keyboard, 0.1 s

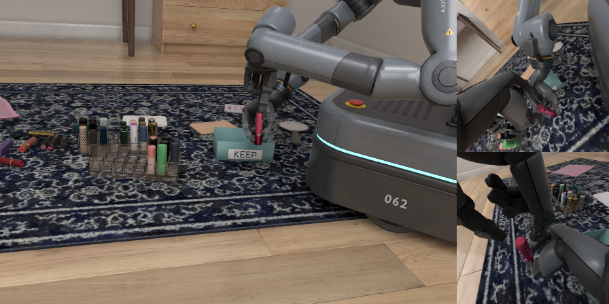R 108 399 1040, 4 72 -69, -94 26 21, 4, tips 14 31 123, 24 58 124, 6 45 63, -13 42 57. L 104 307 1033, -2 100 -1, 14 0 -99, 19, tips 17 -22 124, 26 -71 125, 6 -44 75, -13 -40 66. Camera 530, 3 39 92, 100 -8 0

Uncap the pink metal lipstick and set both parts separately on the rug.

R> x4 thumb 2 1 0 ring 0 2 -2 L> f4
